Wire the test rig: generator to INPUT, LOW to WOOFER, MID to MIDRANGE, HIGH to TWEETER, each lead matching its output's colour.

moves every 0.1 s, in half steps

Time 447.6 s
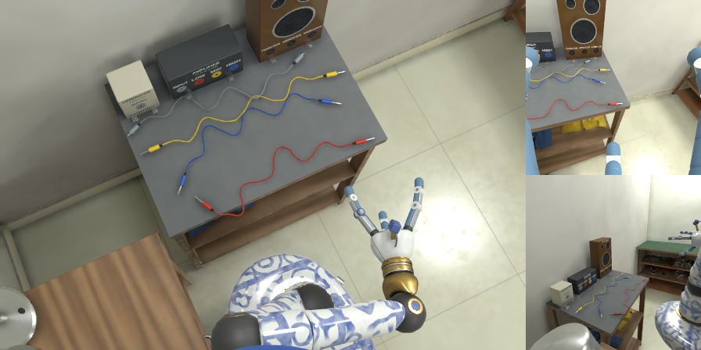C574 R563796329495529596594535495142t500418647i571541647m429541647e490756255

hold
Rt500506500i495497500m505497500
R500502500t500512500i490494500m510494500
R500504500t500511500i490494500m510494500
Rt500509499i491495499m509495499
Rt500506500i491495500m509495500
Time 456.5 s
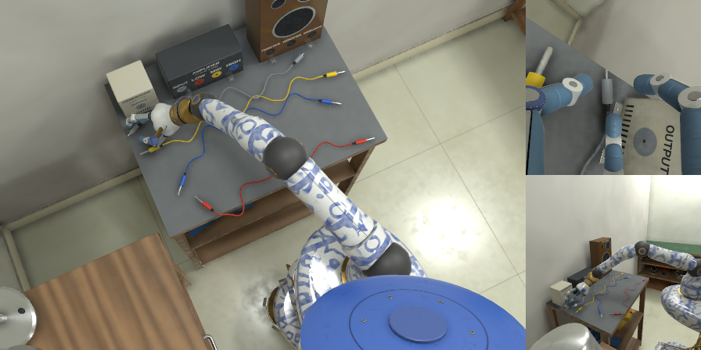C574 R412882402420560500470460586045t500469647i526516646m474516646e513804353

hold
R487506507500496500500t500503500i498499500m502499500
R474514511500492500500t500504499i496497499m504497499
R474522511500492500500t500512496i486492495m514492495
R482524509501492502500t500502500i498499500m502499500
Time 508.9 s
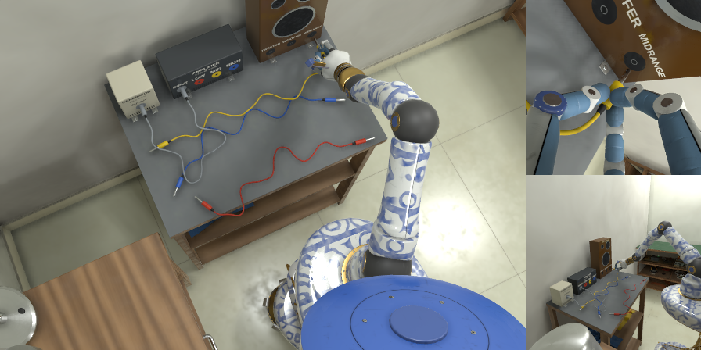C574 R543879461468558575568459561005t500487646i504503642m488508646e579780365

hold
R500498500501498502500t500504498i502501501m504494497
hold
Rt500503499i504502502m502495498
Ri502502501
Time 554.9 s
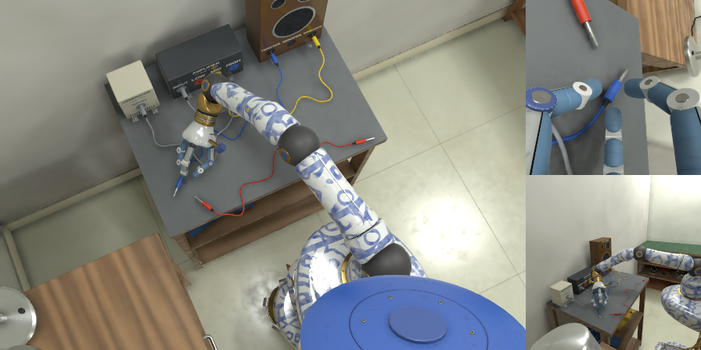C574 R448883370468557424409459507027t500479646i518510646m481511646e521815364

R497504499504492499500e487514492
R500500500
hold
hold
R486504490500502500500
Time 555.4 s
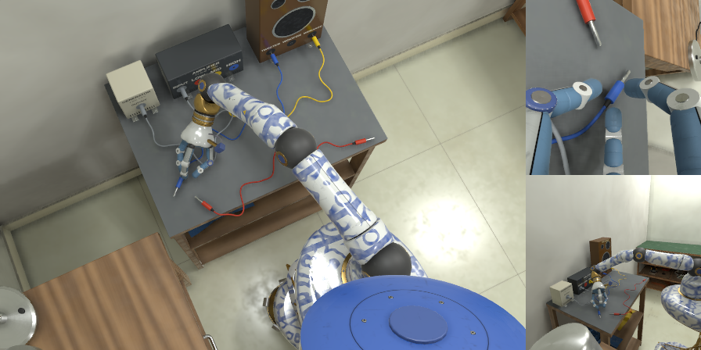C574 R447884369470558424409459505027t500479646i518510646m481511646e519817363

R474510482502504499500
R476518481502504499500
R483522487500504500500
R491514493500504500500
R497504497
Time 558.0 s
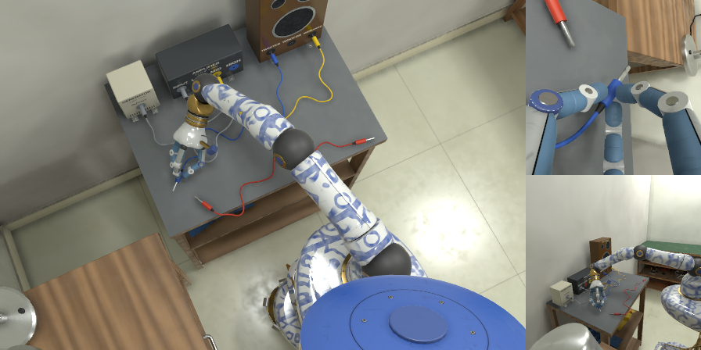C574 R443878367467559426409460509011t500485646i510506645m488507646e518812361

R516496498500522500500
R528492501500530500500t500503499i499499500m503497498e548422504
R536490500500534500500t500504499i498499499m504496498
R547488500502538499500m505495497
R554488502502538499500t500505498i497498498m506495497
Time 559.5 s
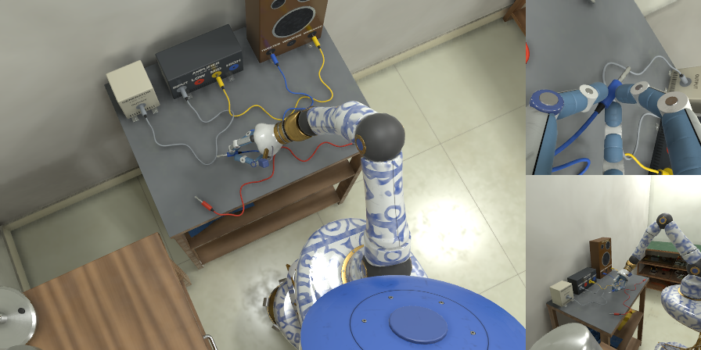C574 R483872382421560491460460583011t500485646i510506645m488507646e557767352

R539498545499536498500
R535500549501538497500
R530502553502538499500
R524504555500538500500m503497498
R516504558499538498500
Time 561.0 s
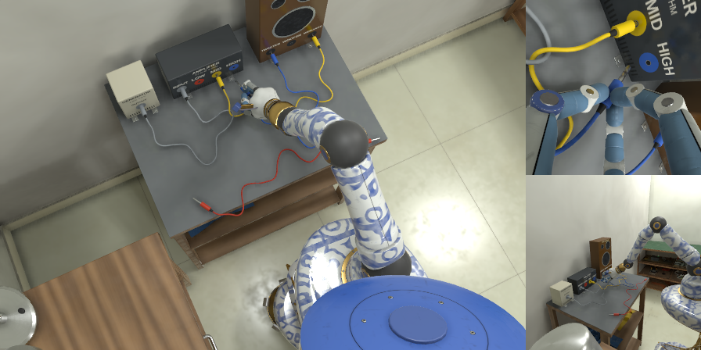C574 R489878429455563564553461575006t500486645i505503642m489508646e540771350

R483504529502538499500
R484502521502532499500
R486500515502524499500
hold
R496498501502504499500
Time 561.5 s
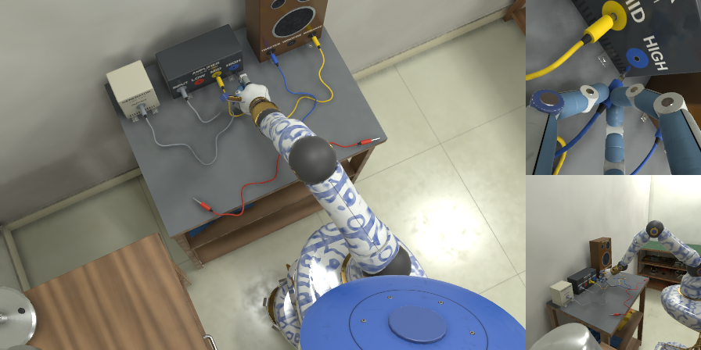C574 R486879433470563572568461562006t500486645i505503642m489508646e525776343

R498498501t500504499i502502501m503494498
Rt500502499i504503502m500495499
hold
Rm501496499
hold
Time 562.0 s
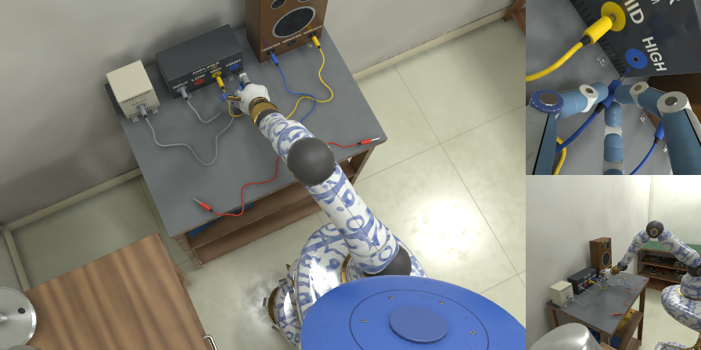C574 R486879434470563572568461562010t500485645i509505644m487507646e524776342

Rm504496498
R495496504t500504498i498499499m506495497
R491494510
R491494512
R493496511
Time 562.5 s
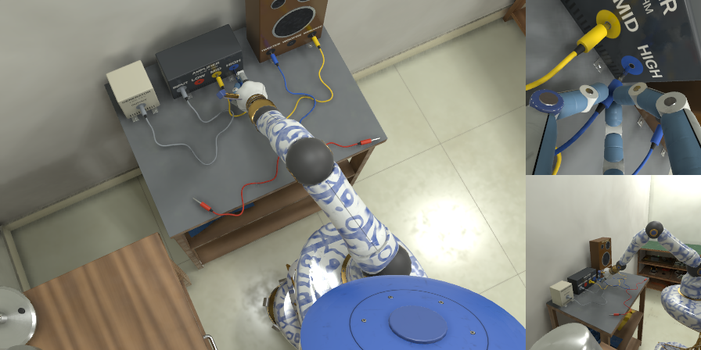C574 R484878435470563572568461562008t500486645i507504643m488507646e524776342

R496496506
hold
hold
hold
R503502503
R505504507
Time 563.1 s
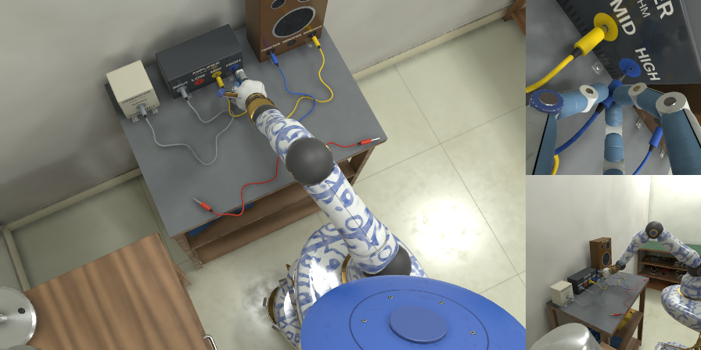C574 R484877436470563572568461562008t500486645i507504643m488507646e523777343

R503504508
R500504506
R496502508500502500500
R494500513
R490500519
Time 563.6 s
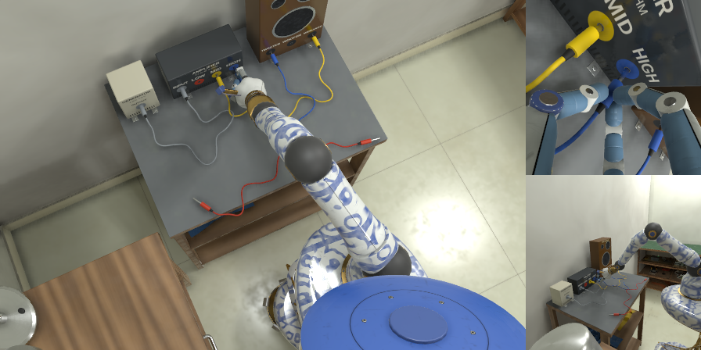C574 R484878439471563572569461561008t500486645i507504643m488507646e523779344

R489500523500502500500
R491498518t500505499i499499500m506495497
Rt500506498i497498499m508495496
Rt500506498i496498498m509494495
Rt500507497i496497497m510493494
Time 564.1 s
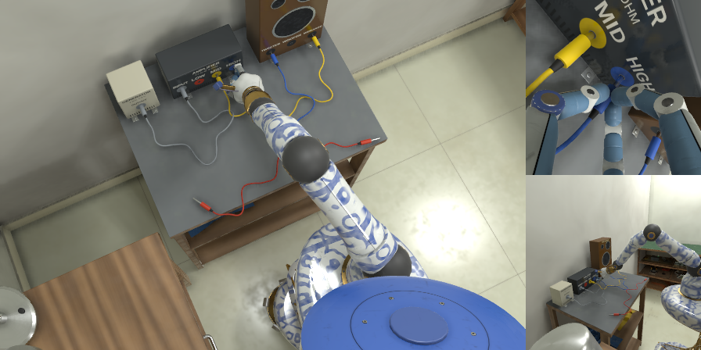C574 R482878441472563572569461561005t500487645i505503642m489506646e522780345

R498500507t500509496i495497497m512492493
R497500510i496498497m512492492
R495500515t500509496i496498498m513491493
R493502517m512491493
R496502512
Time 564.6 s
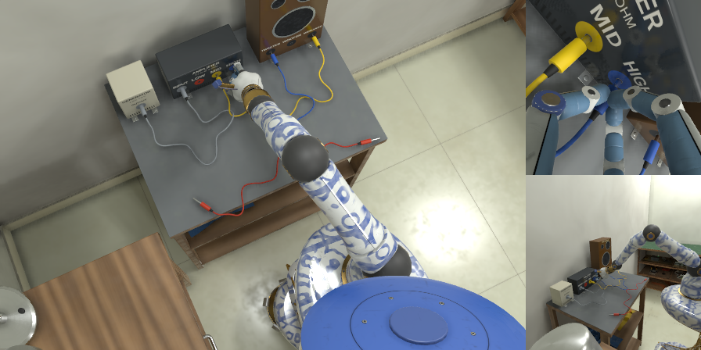C574 R482878443472563572569461561001t500488645i502501640m490506645e522781346

hold
R495502510
hold
R497502510
Rt500507497i498499499m509493495
Rt500502499i499500499m503498498
Rt500499500i501500500m499500500
Rt500499500i501501500m499501500
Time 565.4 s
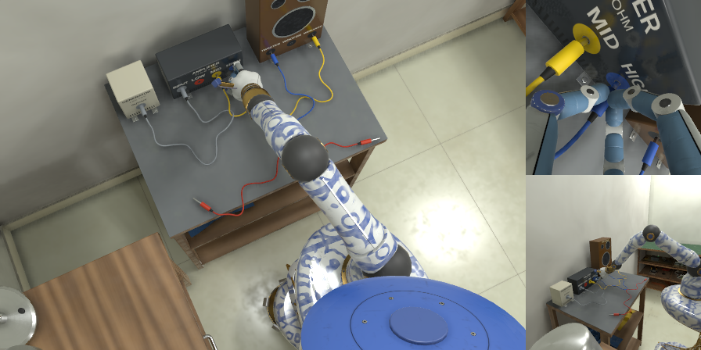C574 R481878443472563572569461561003t500487645i502501640m489507645e521781346

Rt500498500i502501500m498501500
Rt500498500i503502500m498501500
Rt500494501i507504502m494502501
Rt500492501i510506504m493503501
Rt500492502i510506505m495502501
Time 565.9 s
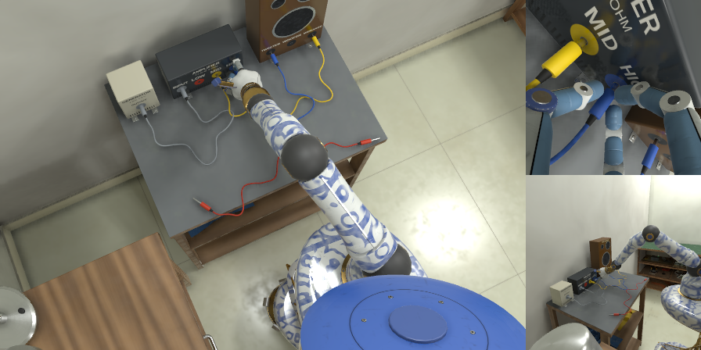C574 R481878444472563573569461561019t500479646i511506643m483510646e521782346

Rt500498501i508505504
Ri506503502
R500498500i505503502
R500494500i506503502
R502488499i506503502
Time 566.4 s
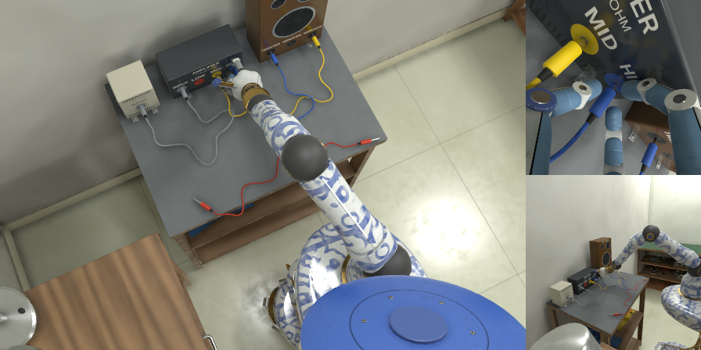C574 R481878444472563573569461561025t500478647i516509646m482511646e521781346

R505482496i506503502
R511476490504508501500i505503502
R521474482511518502500
R533474473516526503500i499500500
R544474469518530504500i498499499e440508420
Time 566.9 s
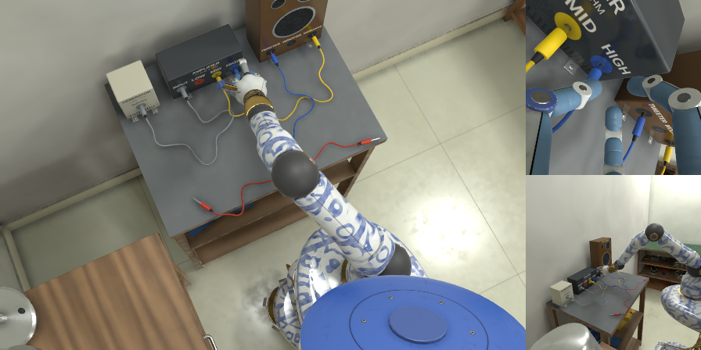C574 R488871439481556581578458547028t500478647i521512648m482511646e516779336

R552476467520532503500e438516416
R557480463520534502500i498499499e441522419
R562484461519534500500
R562488461518534498500
R563492463516534498500
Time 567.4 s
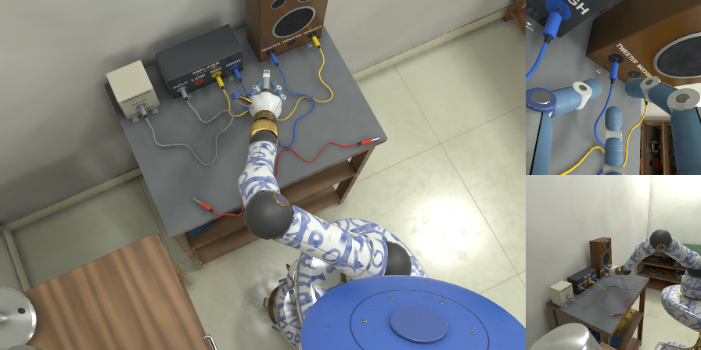C574 R504867429506541591588454515027t500478647i519511647m482511647e503783316

R563494463514534497500
R565496462512536498500
R564498460510534499500
R563500463508534497500
R566502464505534496500
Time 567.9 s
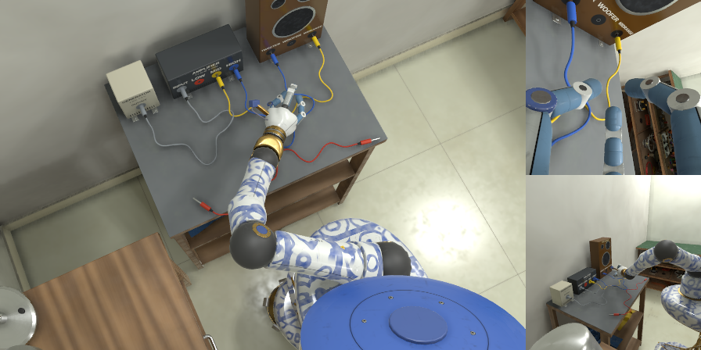C574 R522866419534533588587453484027t500478647i519511647m482511647e495793303

R565506462503534497500
R565508462500534500500
R566508464498534501500
R566510466496534501500
R564512466495534504500
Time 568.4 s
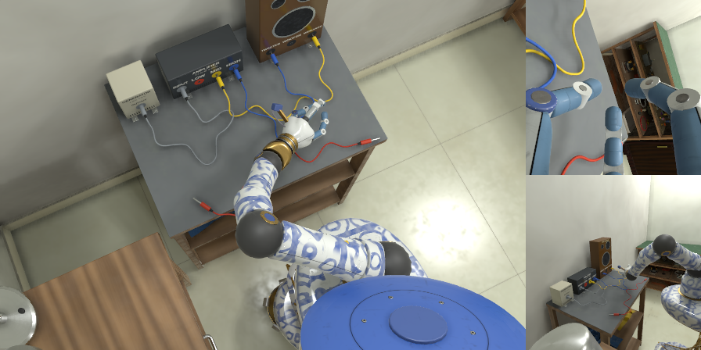C574 R540868409559535573579453459027t500478647i519511647m482511647e498788307

R564514466493534505500
R565516468492534507500
R563518469491534510500e520484539
R562522472491532512500e521486541
R561526474491532512500e526486548
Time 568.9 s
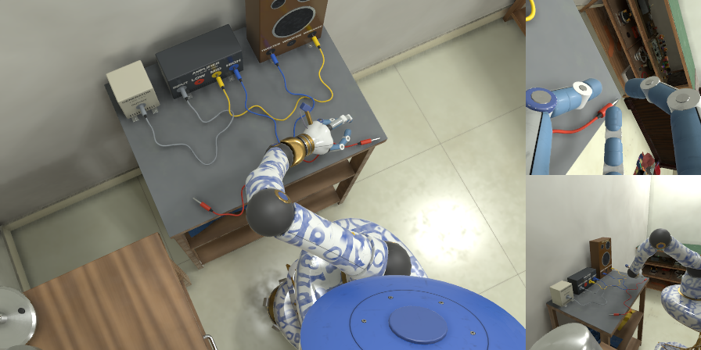C574 R558874400574545550567456440027t500478647i519511646m482511647e504783317

R554530479490532514500e530488553
R543530485491532516500e532488554
R533528490491532518500e535490557
R526528495493532517500
R516524498495526517500
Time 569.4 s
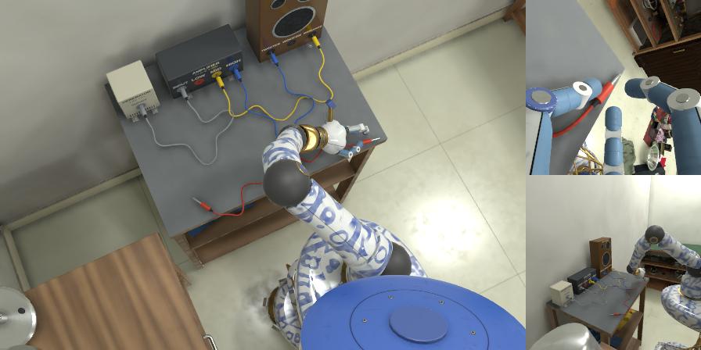C574 R568882396578559523553460425027t500478647i519511646m482511647e512780332

R511516500496520514500
R504508501
R500502500499504503500
R499500498
hold
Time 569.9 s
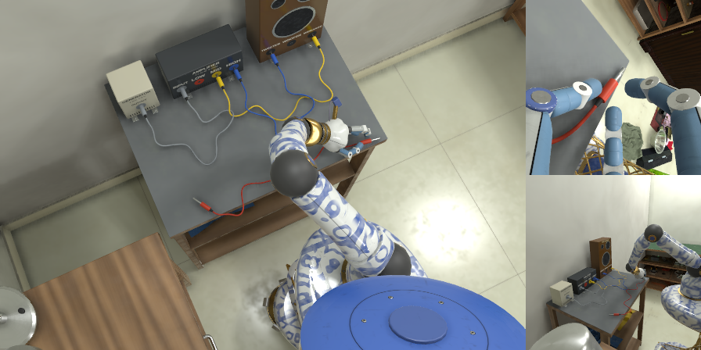C574 R569884395576563517549461422027t500478647i519511646m482511647e516780337

R503502501t500502500i499499500m501499500
R510508499500498500500t500504498i496497498m505497498
R520514497t500501500i499499500m501499500
R518520498
R512524498t500499501m498501501
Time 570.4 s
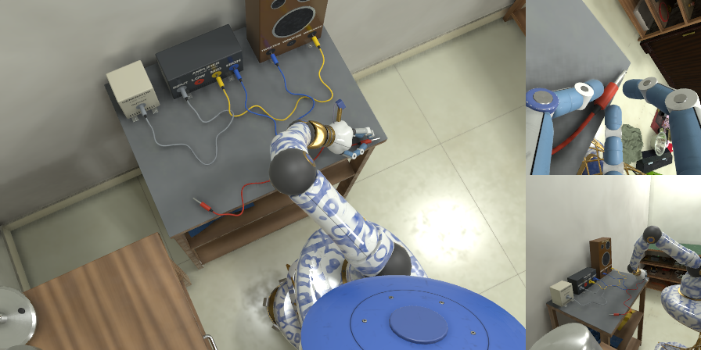C574 R572888395576563517550461423023t500480646i517510646m484509646e515782339

R506516498
hold
hold
R502506499t500504500i496498500m504498500
R502508499
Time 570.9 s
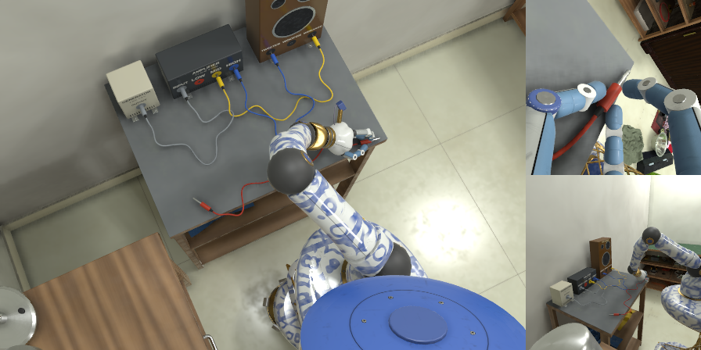C574 R572889395576563518550461423017t500485645i516509647m486509646e514783339

R502508499t500503501i496498500m504497500e505502509
R500508500t500498501i499500500m500498500e510498511
Rt500500499i496498498m503495498
R502504499t500502498i492495495m507492495
R502496499t500503499m507492495
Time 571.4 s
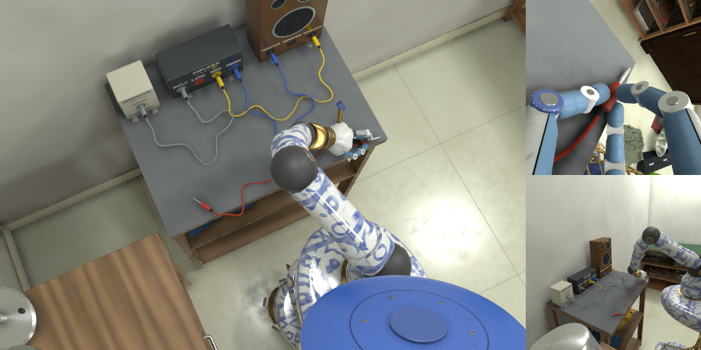C574 R572890395576563518550461423008t500487644i508505643m489509646e516783341

R500486500i495497497
R499474498i499500500m504494497
R497466499t500502499i503502502m500496499
R496466499i505503503m499497500
R495470498t500502499i504502502m499497500
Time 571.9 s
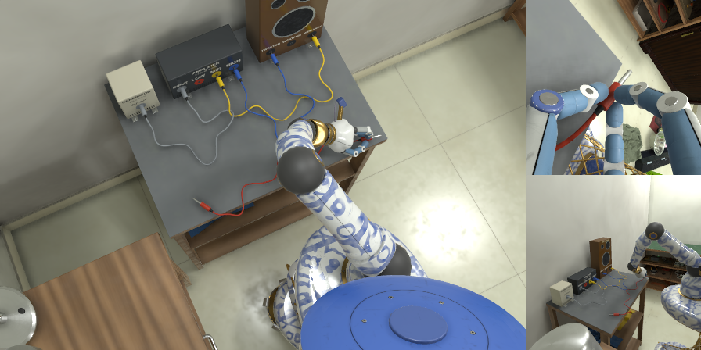C574 R572882395576563518550461423010t500486645i509505644m488508646e519777338

R495476498
R496484499m502497499
R498492501
hold
hold
hold
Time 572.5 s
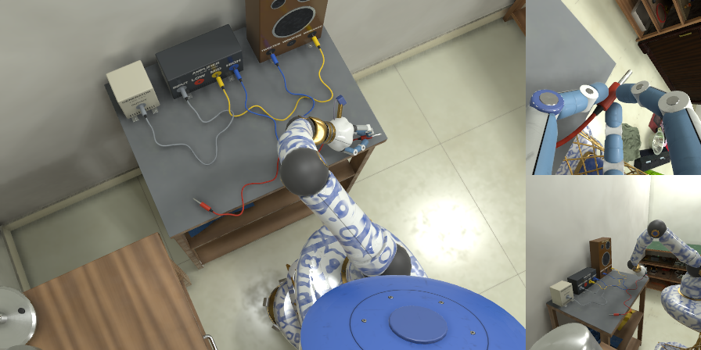C574 R571879395576563517550461423011t500486645i510506645m487508646e520775336

R500494494499488498500
R502486487501478496500
R502474482502472495500
R497468486502468495500
R485466501502466495500e495476444
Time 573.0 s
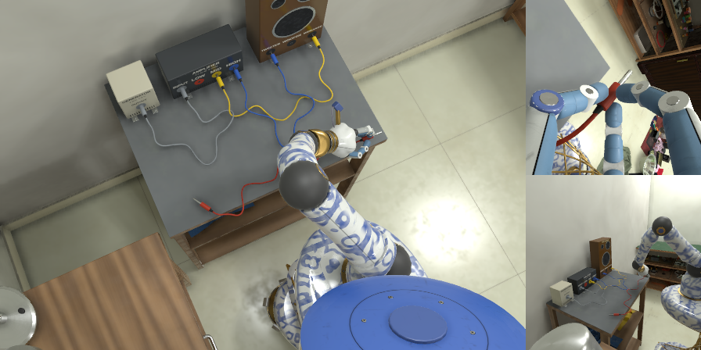C574 R571874392572560534564460434011t500486645i510506645m487508646e520769327

R471466519502464495500
R461474535502464495500
R458482544502464495500
R459490551503464497500i499500500
R459494553503464497500t500503499i498499499m504497498
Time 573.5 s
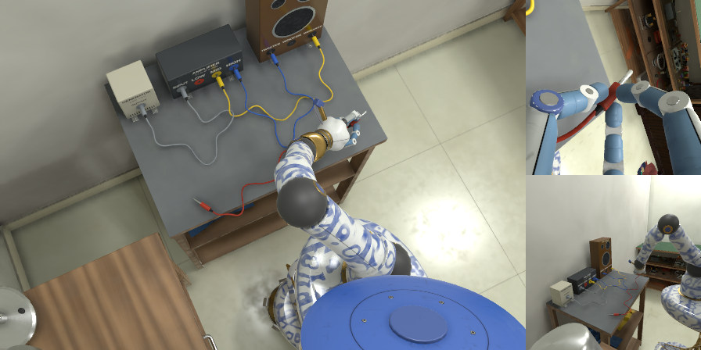C574 R562868401561557555579458455011t500486645i510506645m487508646e518768319

R460498555504464499500t500504499i497498499m505496498e469524490
R461500556502464499500t500505498i497498498m506496497
R463502556502464499500t500506497i497498498m506495496
R464504555500464500500i497498498m506494496
R464508555500464500500
